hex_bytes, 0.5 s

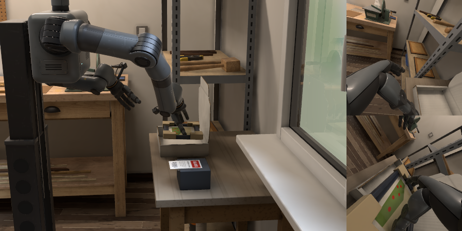R 40 586 1860, 37 93 6, -11 -2 99, 96, tips 18 -26 114, 30 117 115, 6 126 112, -20 126 108. L -171 511 2031, 74 68 0, 27 -30 -92, 96, tips 17 13 122, 29 -106 123, 6 -107 125, -18 -107 121. Base. Camera 699, 0 27 96, 100 0 0

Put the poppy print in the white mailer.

837C7A95480080B7E10008017F3800800800800800800800800800800800800800800800800000800800800800800800800800800800800800800800800
